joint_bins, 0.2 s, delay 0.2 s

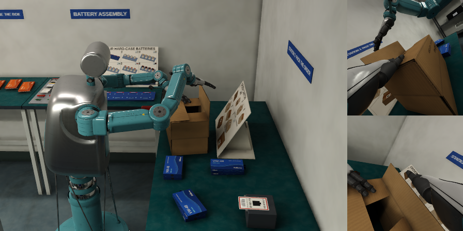R joints 100 7 -59 74 58 -79 38, 630 44 273, 5 18 -98, 90 41 12, 29, tips 56 104 74, 27 143 97, 4 153 102. L joints 60 59 -43 101 108 -50 -33, 550 207 139, 13 -41 -90, -52 75 -42, 30, tips 57 -104 74, 27 -142 98, 4 -155 100. Torso joints 220. Base. Camera 221 -1725 1066, 14 88 -45, 99 -16 -1

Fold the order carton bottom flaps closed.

129 127 128 126 128 126 128 76 128 128 128 128 128 128 128 128 128 128 128 128 128 128 128 128 75 128 128 128 128 127 128 128 128 128 128 128 128 128
